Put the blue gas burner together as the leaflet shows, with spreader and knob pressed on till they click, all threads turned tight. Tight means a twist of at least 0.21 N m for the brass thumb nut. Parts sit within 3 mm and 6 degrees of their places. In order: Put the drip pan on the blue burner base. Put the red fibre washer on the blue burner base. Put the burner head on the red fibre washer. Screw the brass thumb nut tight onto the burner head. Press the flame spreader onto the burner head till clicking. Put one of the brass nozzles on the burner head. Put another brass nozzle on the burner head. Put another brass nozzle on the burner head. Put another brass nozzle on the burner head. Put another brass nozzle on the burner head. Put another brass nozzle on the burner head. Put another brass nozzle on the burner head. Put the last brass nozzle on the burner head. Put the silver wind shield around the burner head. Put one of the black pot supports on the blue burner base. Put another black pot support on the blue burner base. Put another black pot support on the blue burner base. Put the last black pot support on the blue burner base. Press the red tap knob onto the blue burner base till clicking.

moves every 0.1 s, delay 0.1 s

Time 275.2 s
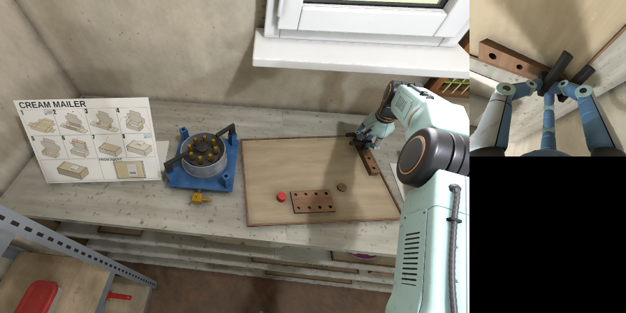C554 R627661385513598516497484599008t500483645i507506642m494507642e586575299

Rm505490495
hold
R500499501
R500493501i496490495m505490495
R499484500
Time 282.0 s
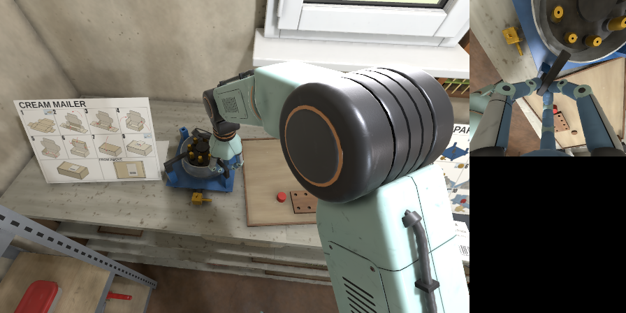C554 R495645346500600498579501562009t500480646i507505643m493505643e527536282

hold
Rt500498500
Rt500500501i506503502m493503502
R500498500i507504503m492504503
R500492500t500500501i507504503m492504503
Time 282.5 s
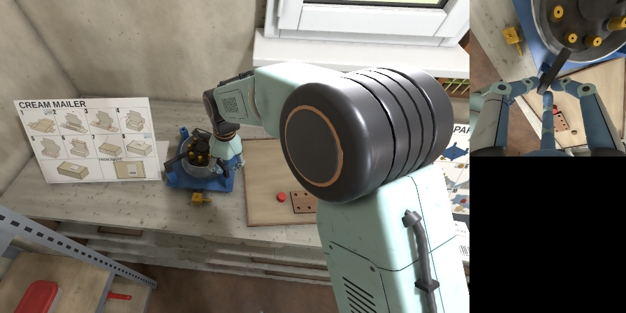C554 R495645346500600498579501562021t500476646i514508644m487508644e527536282

R504487501i505503502m495503502
R517486507501498500500m497502501
R532488513502495499500t500499500i503502501m497502501
R547492518503492499500
R556496522504490499500t500499500
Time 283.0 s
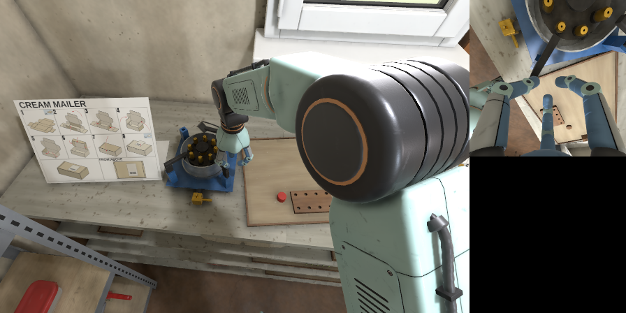C554 R502640349501600500577499564031t500476647i520511646m480512646e531534280

R559499523505489498500
R559500523505489497500
R560501523505488497500
R560502523505487497500
R561503523506487497500
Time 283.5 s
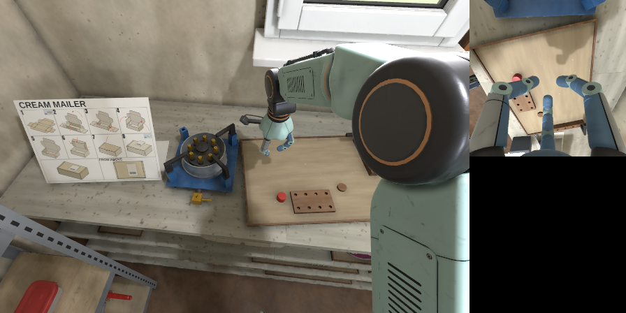C554 R534639361503600509561491578034t500475647i522512647m479512647e545533282

R559504523506487496500
R560504523505487496500
R560504523505487496500
R559504523506487495500
R559504523506487495500
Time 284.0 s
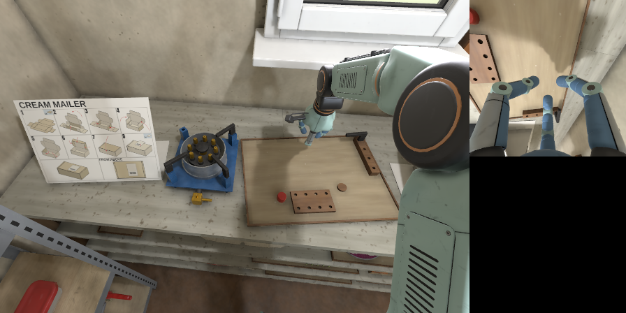C554 R567641373505598519539480590034t500475647i522512647m479512647e559538286

R559506522505488495500
R559507523505488495500
R559508523505488494500
R558509522505489494500
R555511521504490495500
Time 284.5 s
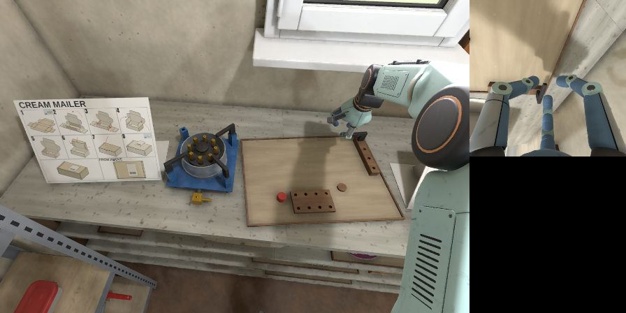C554 R604644387509595530512469594034t500475647i522512647m479512647e576553293

R551513520504491495500
R541515516503493496500
R530516512502495497500
R516516507
R506513503501499499500
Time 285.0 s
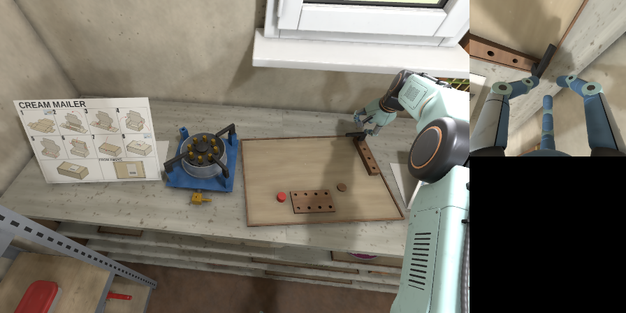C554 R626652396510593536497464593034t500475647i522512647m479513647e587572297

R501507501
hold
R499500500
hold
hold
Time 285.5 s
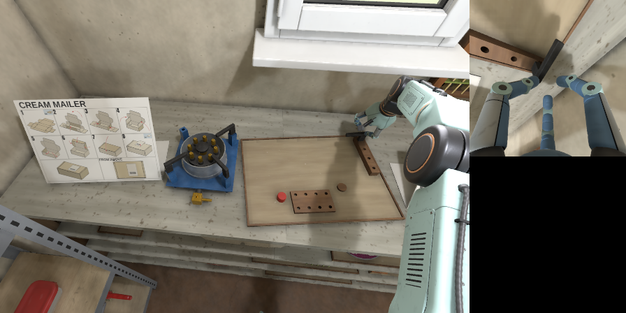C554 R627654397511592537497464593034t500475647i522512647m479513647e587573298

R499501500
R498505500
R497509499
R498513499
R499513500501499501500t500505500i496498500m504497500
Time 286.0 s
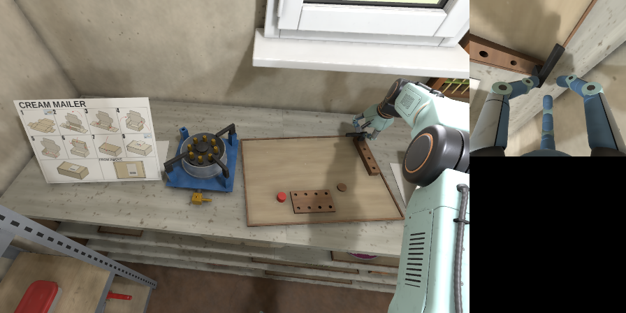C554 R626658396511593536497464593034t500475647i522512647m479513647e587574298

R500510500
R500506500500500500500t500501500i498499500m502499500
R500503500t500505498i494496497m506497497
Rt500510496i488493494m512493494
Rt500516493i481489490m518489490
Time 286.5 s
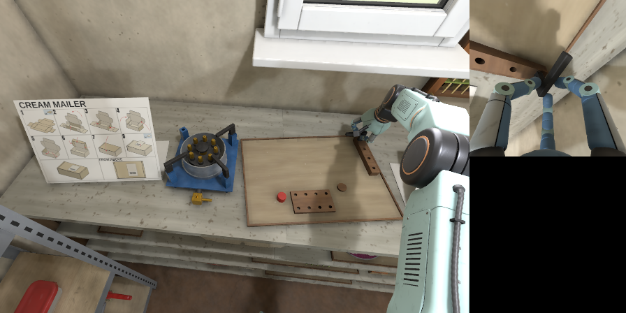C554 R626661396510592537496463593023t500480646i517509645m484510645e587575298

Rt500516493i484491491m517490491
hold
hold
hold
hold
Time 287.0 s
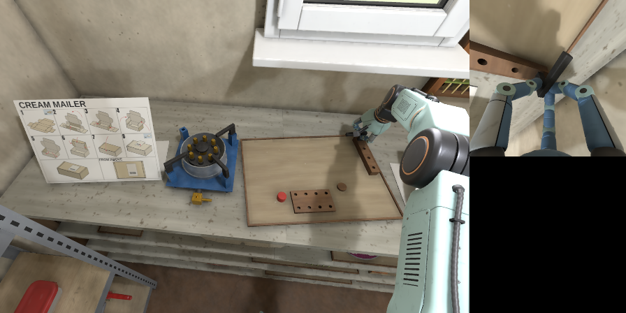C554 R626661396510593537496464593009t500481646i507507642m494507642e587575298

R500493501
R500486501
R498476500500498499500
R494469498498495499500
R481465493495489497500t500516493i491492494
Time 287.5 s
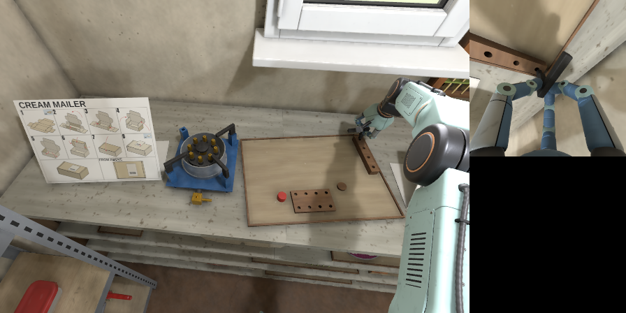C554 R625654396510593536494464593007t500483646i507506641m495507642e587572298

R467464487492482495500t500515493m508492494
R457469483490477495500
R450474480488474495500
R448480479488472496500
R447483479488471497500
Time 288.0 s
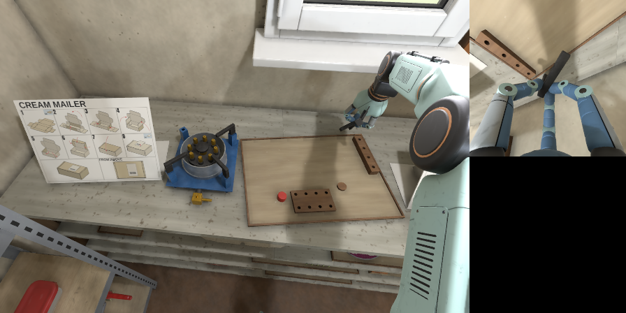C554 R604638388506597524456481588007t500484646i506506642m495507642e577555294

R447486479488471498500
R447488479488472499500
R450490480490475499500
R454492482492478500500
R462497485493482501500
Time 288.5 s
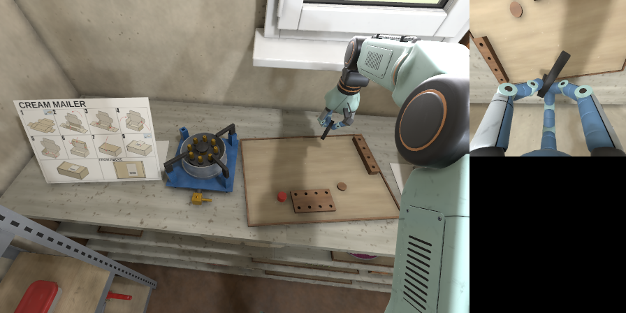C554 R574631376502600505415499553007t500484646i506507642m495507642e562543290

R472501488495487501500
R482505492497493501500
R490506496498497501500
R496504499
R499501500
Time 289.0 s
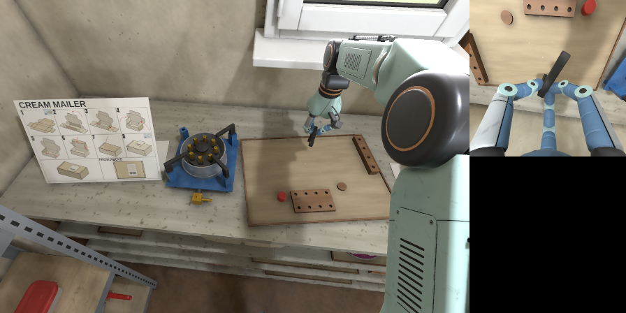C554 R565633372500600500409500542007t500484646i506507642m495507642e559543290

hold
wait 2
B499503500
B498507500
B497513500
B496518500
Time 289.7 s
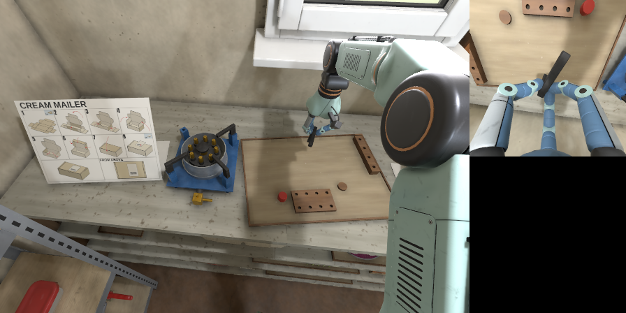C554 R564633372500600500409500542007t500484646i506507642m495507642e557543291

B495522500
B494526500
B493530500
B493532500
B492534500
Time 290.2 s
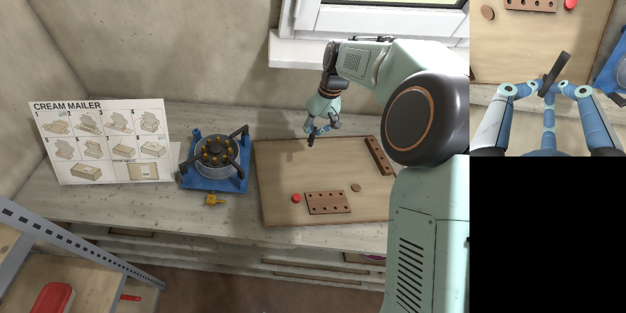C554 R564633372500600500409500542007t500484646i506507642m495507642e558543290

B492536500
B492536500
B492536500
B492535500
B492533500
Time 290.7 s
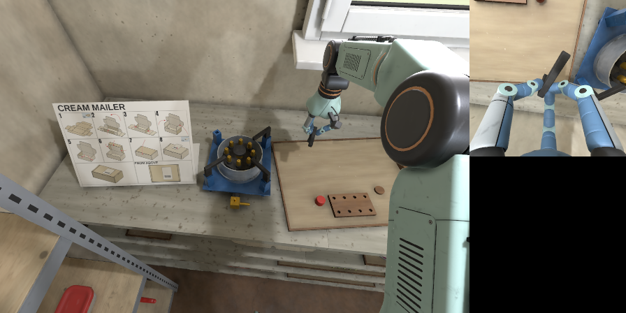C554 R565633372500600500409500542007t500484646i506507642m495507642e557543291

B493530500
B494527500
B495524500
B495519500
B496515500
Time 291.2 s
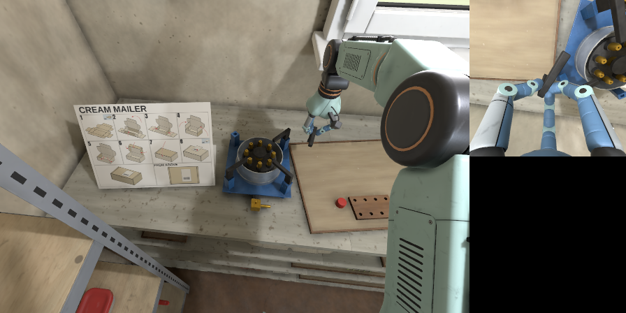C554 R565633372500600500409500542007t500484646i506507642m495507642e559543290

B498510500
B499505500
hold
hold
hold
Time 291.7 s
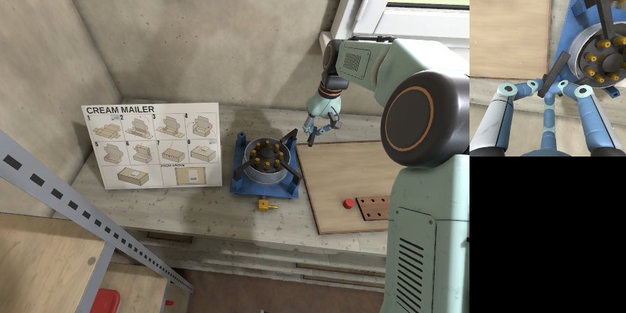C554 R565633372500600500409500542007t500484646i506507642m495507642e559543290

hold
R498494501500499500500
R496487501500497500500
R487481503500493500500
R476478506501487500500
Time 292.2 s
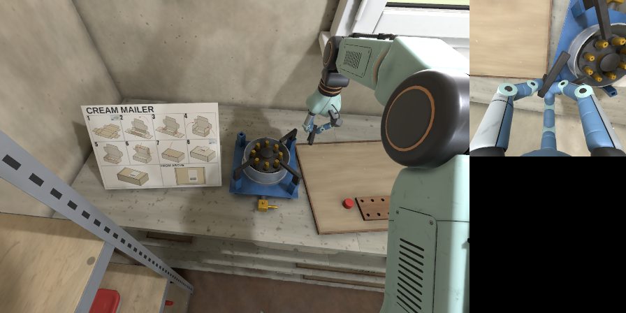C554 R564630372500600500408500540007t500484646i506507642m495507642e558542290

R461481510501479501500
R450487513501474501500
R443494515502471501500
R441499515502469501500
R442504514502469500500
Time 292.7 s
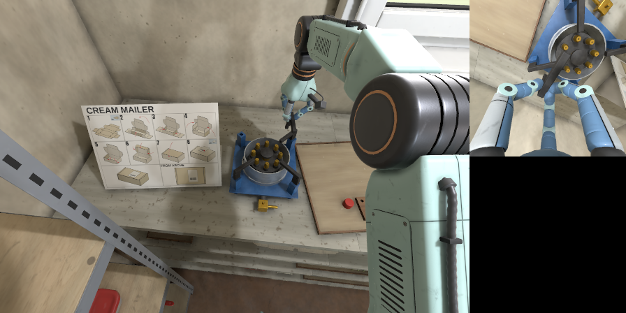C554 R538622379498600502400498495007t500484646i506507642m495507642e545547293

R443508514502469500500
R448513513503472501500
R456518511502477501500
R469523508502482500500
R482525505502487500500
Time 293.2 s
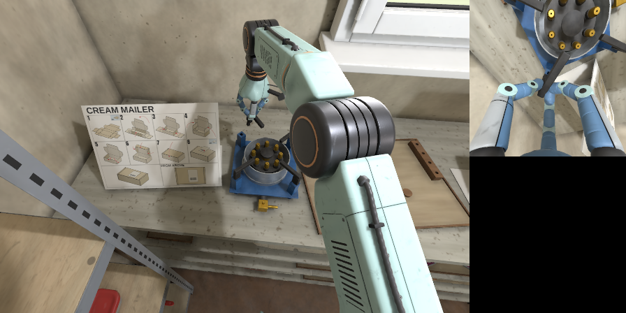C554 R511629386497600504416500446007t500484646i506507642m495507642e532562300

R492519502501493501500
R498513500
R500506500
hold
hold
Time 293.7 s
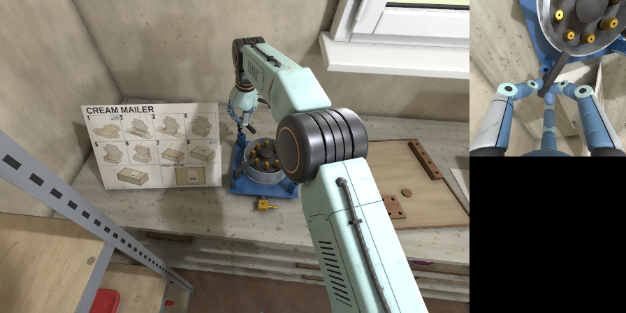C554 R507637387496600505421500438007t500484646i506507642m495507642e531565301

hold
hold
R501494499
R502487497500500499500
R506478490499501499500
R510474481498501499500
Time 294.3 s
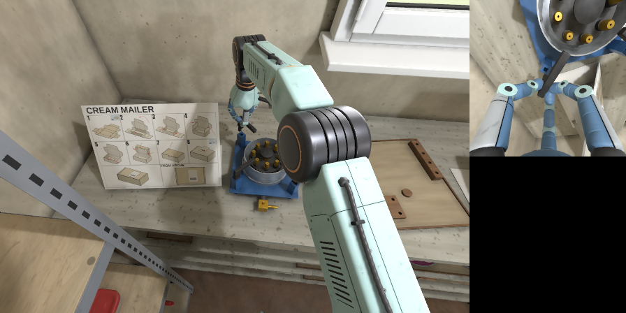C554 R508634387496600505421500438007t500484646i506507642m495507642e532563300

R515473472498501498500
R519475465497501497500
R519480467497501498500
R516487473498501498500
R511495481
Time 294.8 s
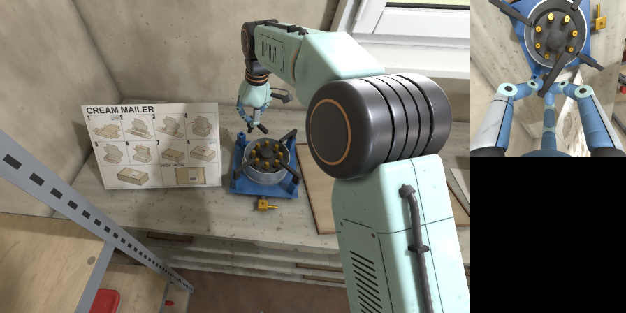C554 R516622372499600502420500440007t500484646i506507642m495507642e537542289

R506500489
R503502495499500500500i491492494
hold
hold
hold
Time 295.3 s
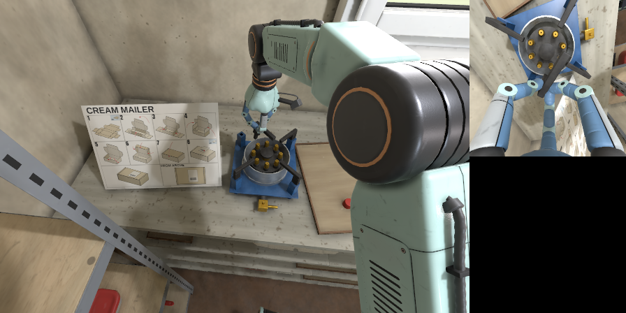C554 R519621366500600500420500440007t500484646i506507642m495507642e539536284

B499502500
B498509500
R499499500 B496517500
B495523500
B494525500
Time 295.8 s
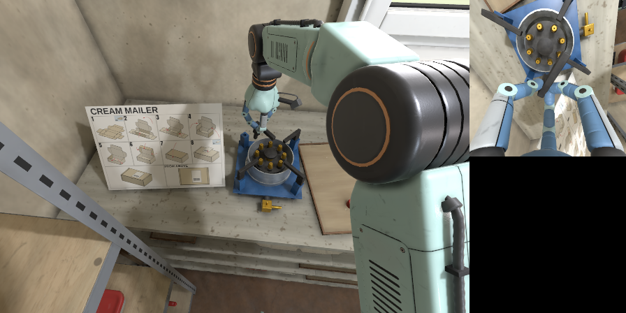C554 R519621366500600500420500440007t500484646i506507642m495507642e539536285

B494523500
B496516500
hold
hold
hold
